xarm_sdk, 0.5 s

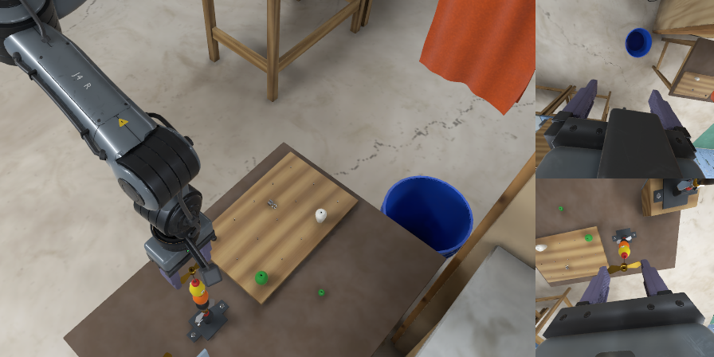R 395 -591 279, -1 -1 -100, 1 -100 1, 56. L 541 374 592, 0 0 -100, 0 -100 0, 94. Base. Camera 710 -742 1040, -37 40 -84, 74 68 0
right.set_servo_cartesian([394.5, -591.1, 279.3, 179.7, 0.3, 0.5])
right.set_gripper_position(507)
left.set_servo_cartesian([540.8, 373.9, 591.6, -180.0, 0.0, 0.0])
left.set_gripper_position(850)
base.move(0.0, 0.0, 0.0)

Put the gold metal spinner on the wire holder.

right.set_servo_cartesian([394.4, -591.8, 266.7, 179.7, 0.3, 0.4])
right.set_gripper_position(453)
base.move(0.0, 0.2, 0.0)
